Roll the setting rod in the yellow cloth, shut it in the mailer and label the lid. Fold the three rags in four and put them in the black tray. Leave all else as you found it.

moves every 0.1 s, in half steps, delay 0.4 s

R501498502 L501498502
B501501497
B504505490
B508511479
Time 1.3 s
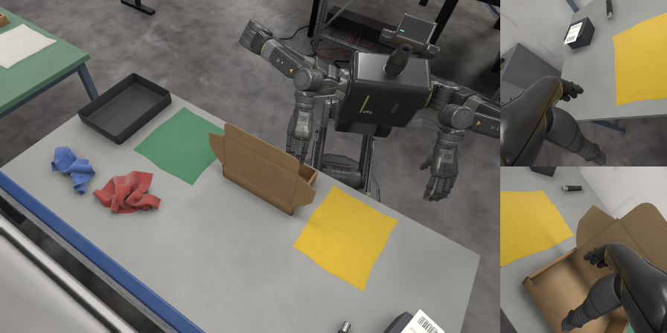C553 R549713428500600500484500401096t515488623i521606624m504606625r487607622l472604602e510670519 L647720399500600500516500599096t515512623i521394624m504394625r487393622l472396602e729690422

B513517467
B517522457
B521526448
B525530440
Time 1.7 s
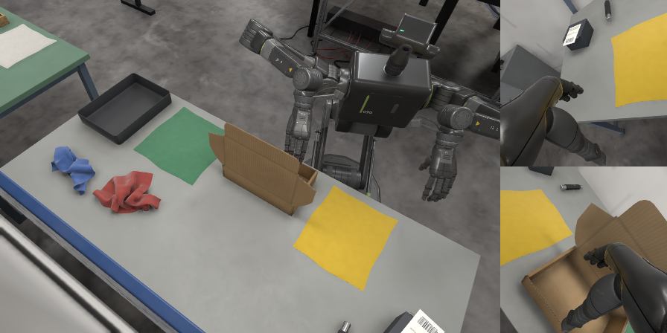C553 R548713429500600500482500402096t515488623i521606624m504606625r487607622l472604602e511670519 L646719398500600500518500598096t515512623i521394624m504394625r487393622l472396602e728690420

B528533432
B530535427
B532537422
B534539419
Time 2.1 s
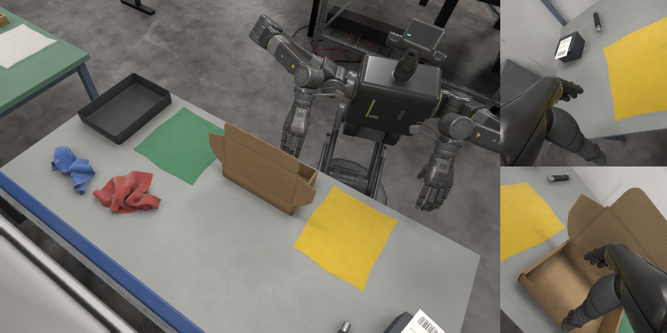C553 R546713432500600500469500405096t515488623i521606624m504606625r487607622l472604602e519670526 L639719389500600500531500595096t515512623i521394624m504394625r487393622l472396602e724690403

B534539418
B535540416
B533539420
R501498502 B532538422
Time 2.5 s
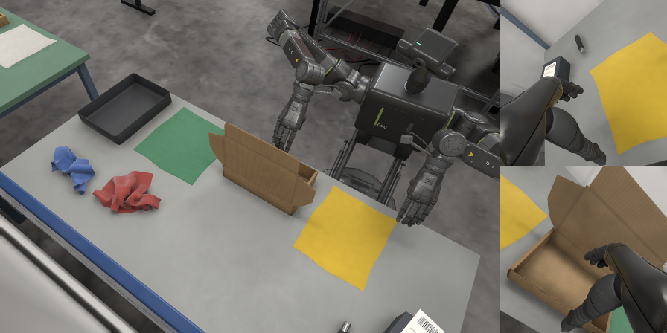C553 R542713438500600500449500414096t515488623i521606624m504606625r487607622l472604602e536670536 L623719376500600500551500586096t515512623i521394624m504394625r487393622l472396602e710690372

B530535427
B528533432
B525530439
B521525448
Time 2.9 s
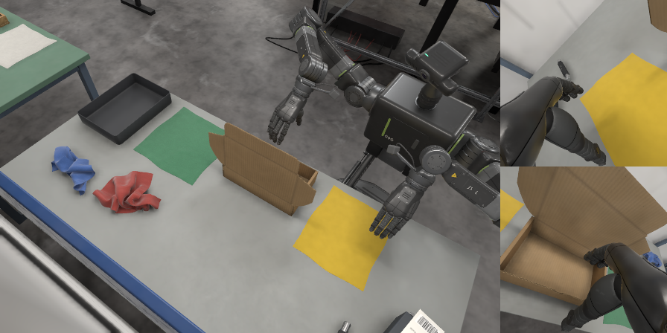C553 R539713446500600500430500428096t515488623i521606624m504606625r487607622l472604602e557670543 L604720366500600500570500572096t515512623i521394624m504394625r487393622l472396602e687690342

B518521457
B513516467
B508511478
B504506489
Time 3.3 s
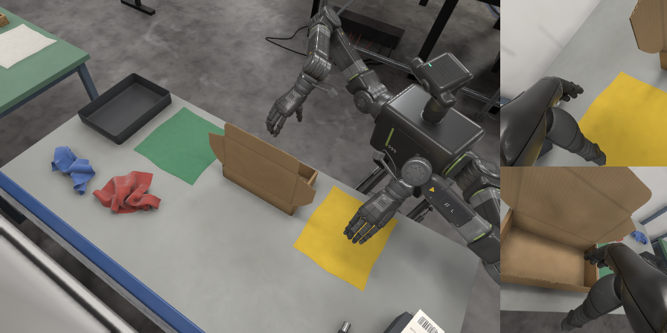C553 R538713452500600500418500443096t515488623i521606624m504606625r487607622l472604602e575670544 L587720362500600500582500557096t515512623i521394624m504394625r487393622l472396602e662690322

hold
hold
hold
hold
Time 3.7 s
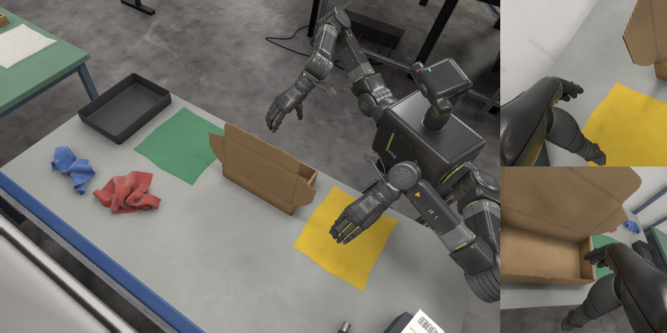C553 R538713456500600500413500450096t515488623i521606624m504606625r487607622l472604602e584670544 L579720361500600500587500550096t515512623i521394624m504394625r487393622l472396602e648690313

hold
hold
hold
L500498482500508500500t500499500i500501500m500501500r500501500l500501500
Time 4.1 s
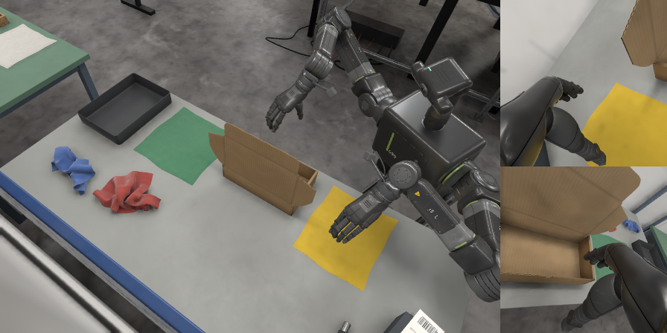C553 R539713456500600500413500450096t515488623i521606624m504606625r487607622l472604602e585670544 L579719362500600500587500550096t515512623i521394624m504394625r487393622l472396602e648690313

L501498460500516500500t500494501i500506501m500507500r500507500l500505503
L497500434500524500500t500489501i500511501m500512500r500512500l500508504
L496500420501530502500t500485501i500514501m500512500r500512500
L494502411501534502500t500487500i500512500m500512500r500512500l501507503
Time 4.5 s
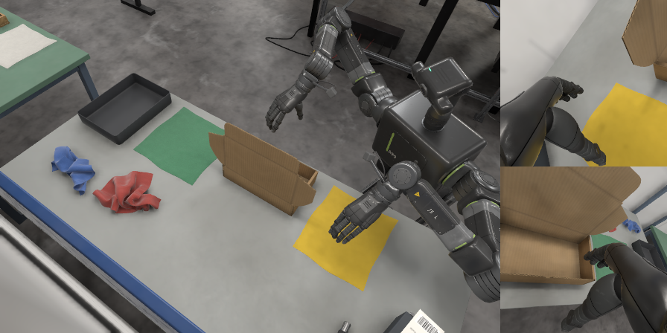C553 R538713456500600500413500450096t515488623i521606624m504606625r487607622l472604602e584670543 L578720361500600500587500549096t515512623i521394624m504394625r487393622l472396602e648690313

L494502411498534501500t500495500i500502500m500502500r500506500l501506502
L492504413498534501500t500491500i500504500m500504500r500507500l500508503
L490504417500536500500t500496500i500502500m500502500r500502500l500507502
L489506418500536500500i500504500m500505500r500504500
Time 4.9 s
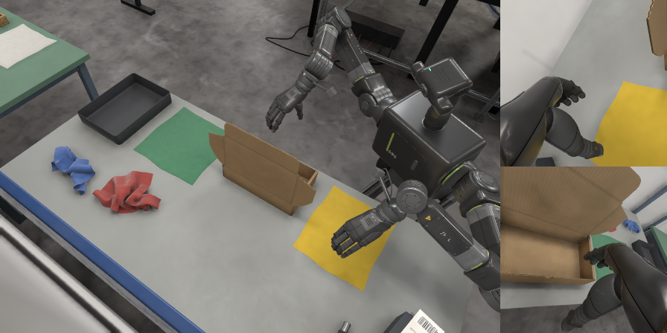C553 R538713456500600500413500450096t515488623i521606624m504606625r487607622l472604602e584670543 L577720347500600500595499532077t515499624i521408626m504406625r488406622l472403606e657695308

L489506418500536503500i500504500m500505500e513512497
L487506419500534503500t500492500i500504500m500502500e502510499
L486510421498534501500t501482499i500509500m500504500e490510501
L485518423498536501500t500501500i500501500m500501500
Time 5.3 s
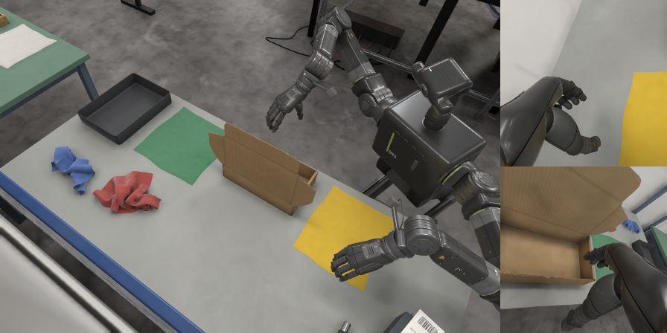C553 R539713456500600500413500450096t515488623i521606624m504606625r487607622l472604602e584670543 L575721329501600500600499507064t515491624i521413626m504411625r488413622l472412609e667702305

L484526422498536501500i500498500m500501500
L483538423500536500500
L481548425500536500500
L482558426498536501500
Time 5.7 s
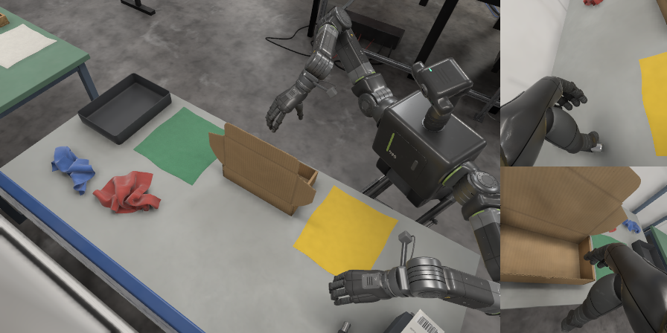C553 R539713456500600500413500450096t515488623i521606624m504606625r487607622l472604602e584670543 L572723312500600500598500483048t516480624i521419626m504415625r488415622l473413609e667704305

L482560432497534500500
L484552443497528500500
L489538459498520501500
L496518477498510501500
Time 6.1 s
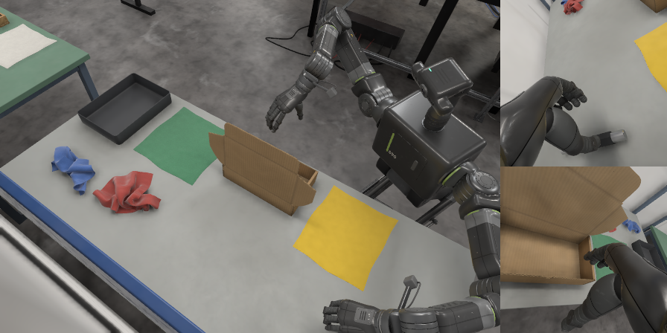C553 R538713456500600500413500450096t515488623i521606624m504606625r487607622l472604602e584670543 L568732296500600501591500458060t515490624i521416626m504415625r488415622l473413609e659708307

hold
L501498502
hold
hold
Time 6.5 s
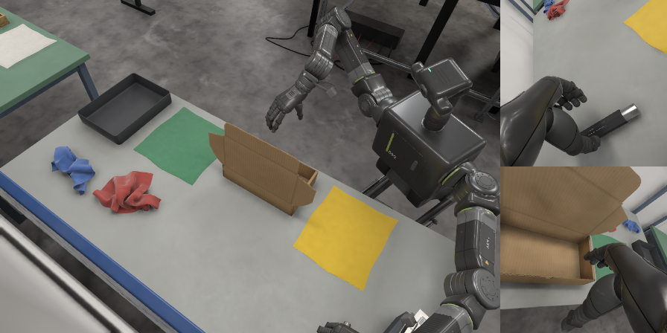C553 R538713456500600500413500450096t515488623i521606624m504606625r487607622l472604602e585670544 L565743286500600501582501442060t515490624i521416626m504415625r488415622l473413609e645709311

hold
hold
L503496500
L504494502
hold
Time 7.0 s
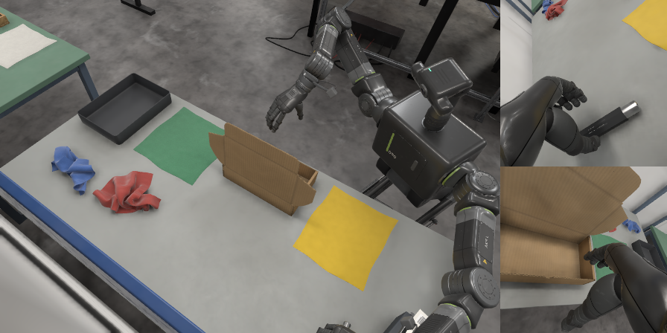C553 R539713456500600500413500450096t515488623i521606624m504606625r487607622l472604602e585670544 L565743285500600500581500442060t515490624i521416626m504415625r488415622l473413609e643709312

hold
hold
L503510497
L506522495500498500500
L508536494500496500500
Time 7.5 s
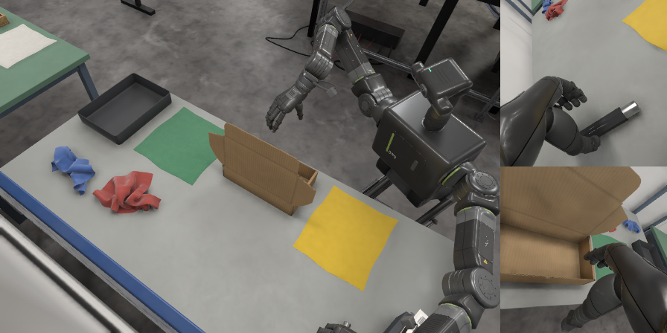C553 R539713456500600500413500450096t515488623i521606624m504606625r487607622l472604602e585670544 L565742285500600500581500442060t515490624i521416626m504415625r488415622l473413609e644709312

L509540492500496500500
L506540495
L502532499
L501526502
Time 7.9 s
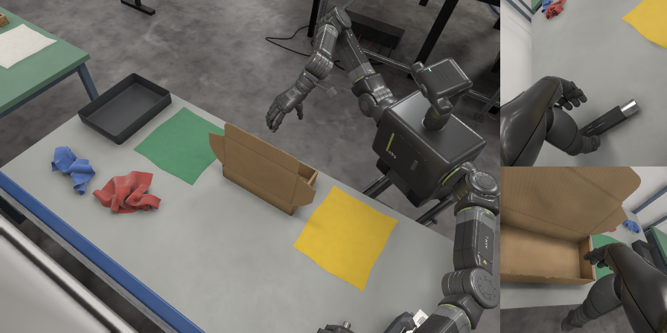C553 R539713456500600500413500450096t515488623i521606624m504606625r487607622l472604602e585670544 L565745285500600500582500442060t515490624i521416626m504415625r488415622l473413609e644710312

L501520502
L501514502
L501508502e503498500
hold
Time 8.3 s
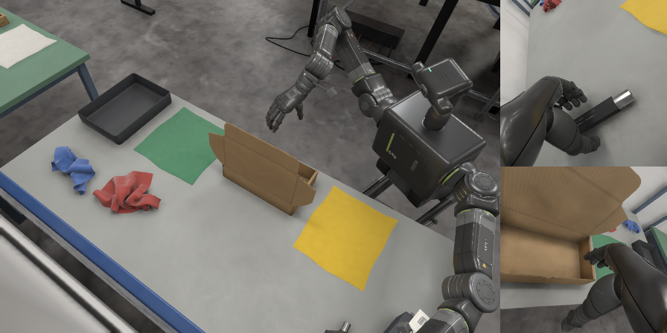C553 R539713456500600500413500450096t515488623i521606624m504606625r487607622l472604602e585670544 L566753284500600500583500444060t515490624i521416626m504415625r488415622l473413609e646715311

L503498500
hold
hold
hold
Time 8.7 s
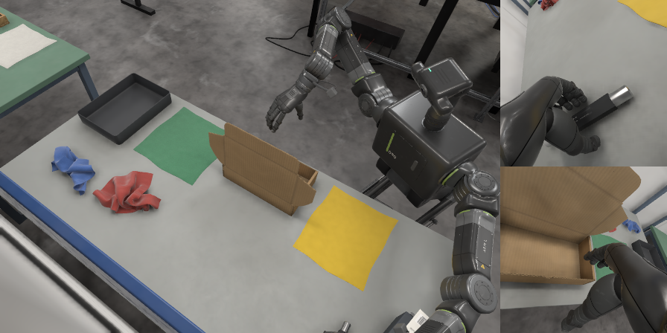C553 R539713456500600500413500450096t515488623i521606624m504606625r487607622l472604602e585670544 L566757284500600500583500444060t515490624i521416626m504415625r488415622l473413609e646716311

Lt500495500i500505500m500505500r500505500l500505500
hold
Lt500495500m500505500r500505500
Lt500496500i500505500m500505500r500505500l500504500
Lt500496500i500505500m500505500r500505500l500504500
Lt500496500i500505500m500505500r500505500l500504500
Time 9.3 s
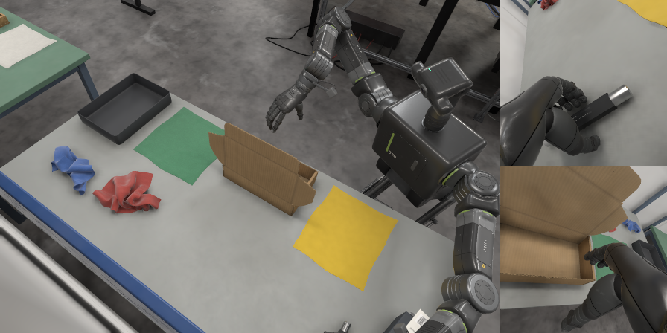C553 R539713456500600500413500450096t515488623i521606624m504606625r487607622l472604602e585670544 L566757284500600500583500444056t515489624i521418626m504418625r488417622l473416609e647716311

Lt500496500i500505500m500505500r500505500l500504500
Lt500496500i500506500m500505500r500505500l500504500
Lt500496500i500506500m500505500r500505500l500504500
Lt499496500i500506500m500505500r500505500l500504500
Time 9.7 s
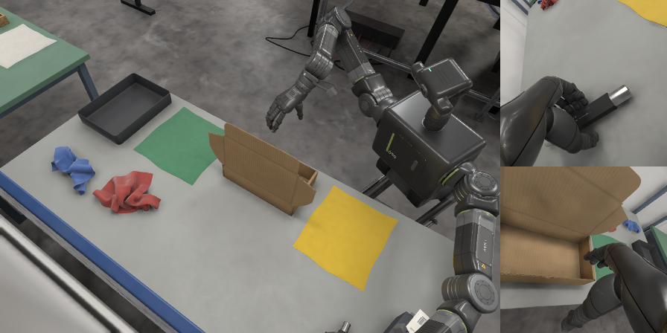C553 R539713456500600500413500450096t515488623i521606624m504606625r487607622l472604602e585670544 L566757284500600500583500444045t515483624i521424626m504424625r488423622l473421609e647716311

Lt499496500i500506500m500505500r500505500l500504500
Lt500496500i500503500m500505500r500505500l500505500
Lt500495500i500500499m500501500r500500499l500505500
Lt500495500m500499500r500498500l500505500
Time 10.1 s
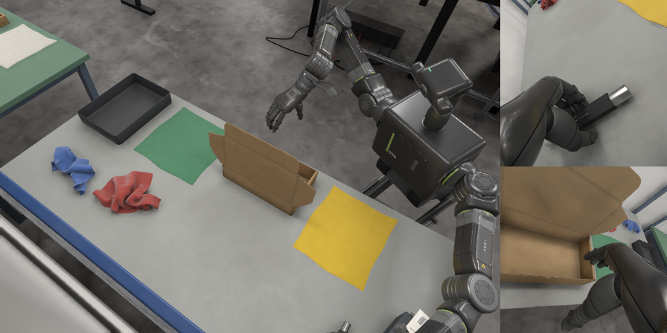C553 R539713456500600500413500450096t515488623i521606624m504606625r487607622l472604602e585670544 L566757284500600500583500444034t516479624i521431626m504430625r488429622l473426609e647716311

Lt500495500i500499500l500505500
Lt500495498i500505499m500503499r500501500l500505500
Lt502484495i500512497m500507498
Lt503472489i499517495m500511497r500504499
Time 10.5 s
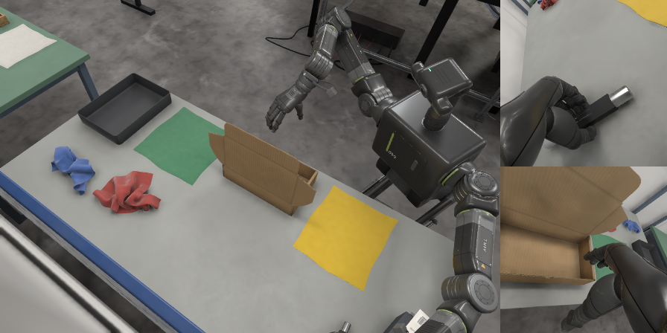C553 R538713456500600500413500450096t515488623i521606624m504606625r487607622l472604602e585670544 L566757284500600500583500444026t515474625i521433625m504433626r488432621l472432609e646716311

Lt503470488i499517495m500510497r500504499
Ll500501500
Li500517495
Li500518494m501510496r500504499
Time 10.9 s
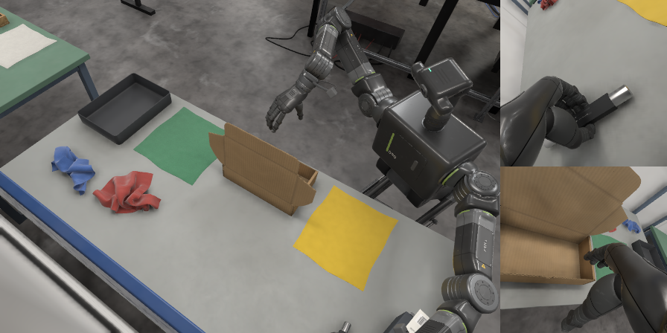C553 R539713456500600500413500450096t515488623i521606624m504606625r487607622l472604602e585670544 L566757284500600500583500444022t515471624i521434625m504434625r488432621l472437609e647716311

hold
hold
hold
hold
L503494503
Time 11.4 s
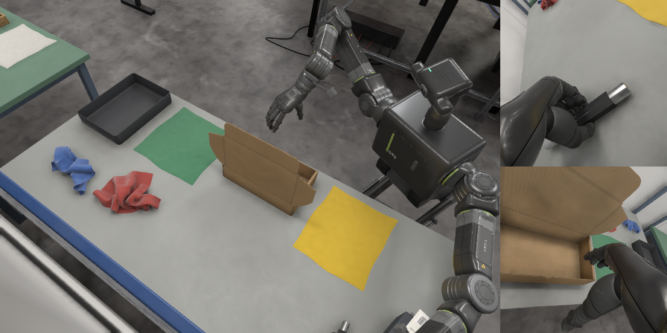C553 R539713456500600500413500450096t515488623i521606624m504606625r487607622l472604602e585670544 L566757284500600500583500444020t516469623i521434625m504435625r487433621l472438609e647716311

hold
L501494502
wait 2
L501490502t501473489
L501486502
L501476502
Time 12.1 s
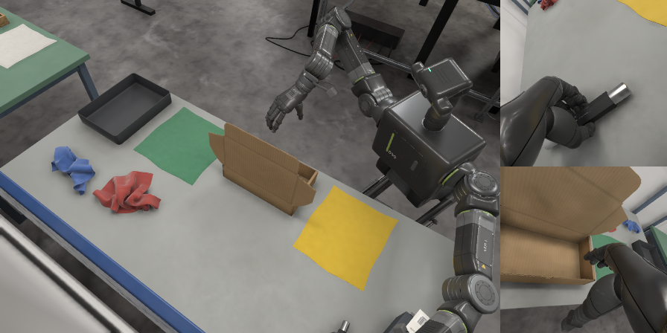C553 R539713456500600500413500450096t515488623i521606624m504606625r487607622l472604602e585670544 L566757284500600500583500444020t516469623i521434625m505435625r487433621l472438609e647716311

L503466503498498501500
L502456506498494501500
L504446507500492500500
L505434519500488500500
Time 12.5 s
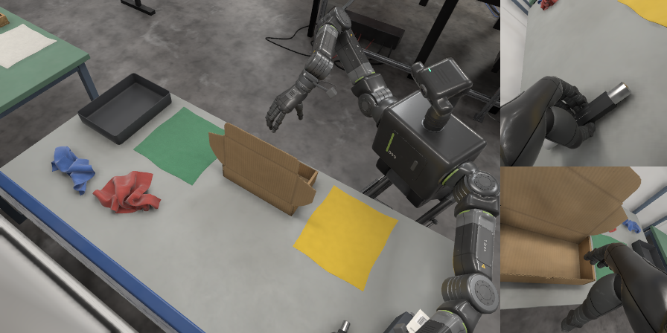C553 R539713456500600500413500450096t515488623i521606624m504606625r487607622l472604602e585670544 L566757284500600500583500444020t516470623i521435625m505435625r487433621l472438609e647716311

L506426532500484500500
L508428543498482501500
L509436548500480500500
L510450549500474500500t500473489r501504499e542482488
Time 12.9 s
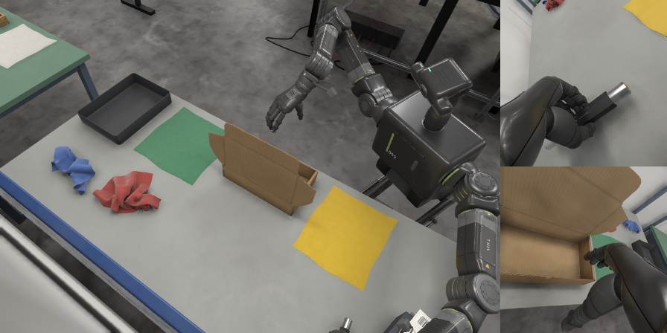C553 R539713456500600500413500450096t515488623i521606624m504606625r487607622l472604602e585670544 L566750284500600500585500447020t516470623i521435625m505435625r487433621l472438609e648713310

L507462549501468502500
L508472553501466502500
L508474556501466502500
L508474559500464500500
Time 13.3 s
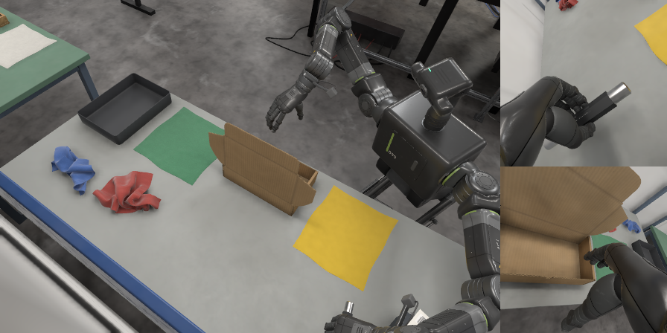C553 R539713456500600500413500450096t515488623i521606624m504606625r487607622l472604602e585670544 L568736292500600500591500458020t516470623i521435625m505435625r487433621l472438609e656710307

L509474563500464500500
L507476567500466500500
L509482570500466500500
L508484574500464500500
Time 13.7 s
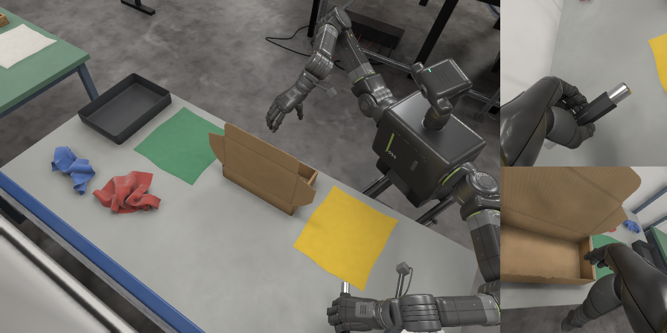C553 R539713456500600500413500450096t515488623i521606624m504606625r487607622l472604602e585671544 L569731302500600500598500480020t516470623i521435625m505435625r488433621l472438609e665707305

L508486574501464502500
L507488565503472500500e485480504
L506492547502480499500
L503494526500488500500
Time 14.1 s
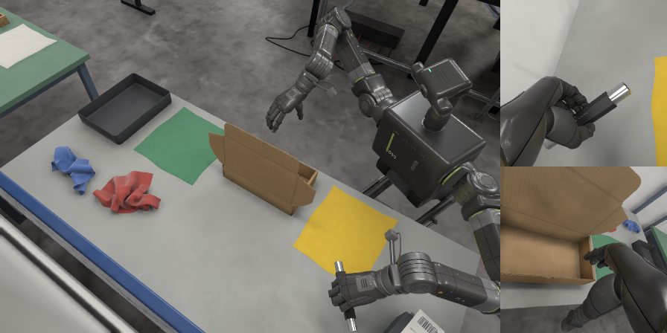C553 R539713456500600500413500450096t515488623i521606624m504606625r487607622l472604602e585671544 L570727316500600499600500505020t516470623i521435625m505435625r488433621l472438609e667705305

hold
hold
hold
hold
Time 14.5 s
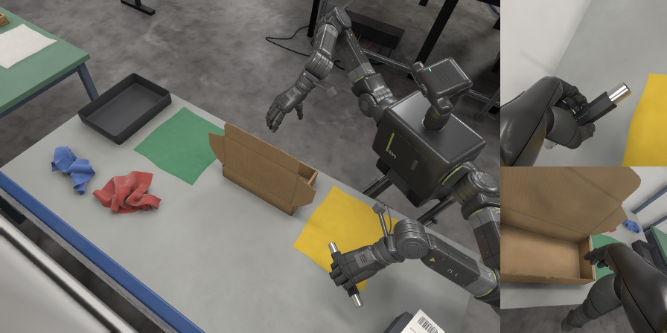C553 R538713456500600500413500450096t515488623i521606624m504606625r487607622l472604602e585670544 L571726329500600500597500526020t516470623i521435625m505435625r488433621l472438609e665701306

hold
B498498504
B492493514
B484485530
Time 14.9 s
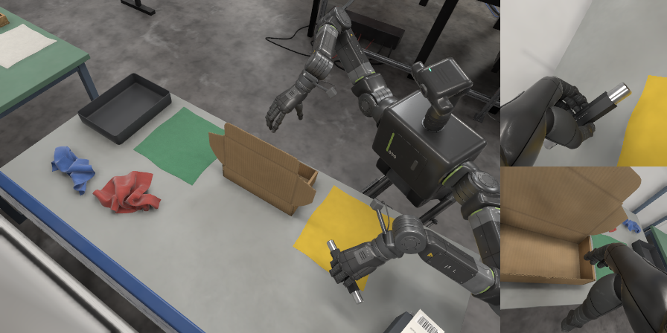C553 R539713456500600500413500450096t515488623i521606624m504606625r487607622l472604602e585670543 L571726330500600500596500528020t516470623i521435625m505435625r488433621l472438609e664701306

Lt500474490 B476477545
B470471558
B466466567
B463463573
B463462574
